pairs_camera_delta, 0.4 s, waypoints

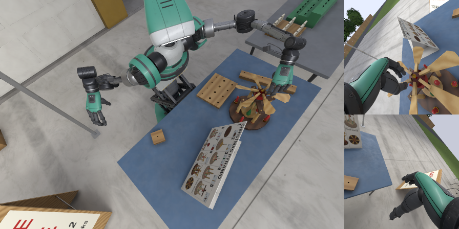R -340 -4 815, 13 46 88, -5 89 -46, 96, tips 15 -12 123, 21 106 124, 4 106 125, -13 107 122, -28 104 102. L 501 -125 796, 15 49 86, 37 -83 41, 18, tips 15 -30 125, 24 -64 125, 7 -63 126, -10 -40 66, -21 -39 60. Base. Camera 1744, -13 -46 -88

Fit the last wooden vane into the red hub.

R: position x=+0 y=+0 z=+0 thumb thumb_x=+0 thumb_y=+0 thumb_z=+0 index index_x=+0 index_y=+0 index_z=+0 ring ring_x=+0 ring_y=+0 ring_z=+0 | L: position x=-21 y=-61 z=+7 grip=+41 thumb thumb_x=+0 thumb_y=+21 thumb_z=+0 index index_x=+0 index_y=-21 index_z=+0 middle middle_x=-1 middle_y=-21 middle_z=+0 ring ring_x=+0 ring_y=+0 ring_z=+0 little little_x=+0 little_y=+0 little_z=+0 | base forward=+0 left=+0 turn_left=+0.0
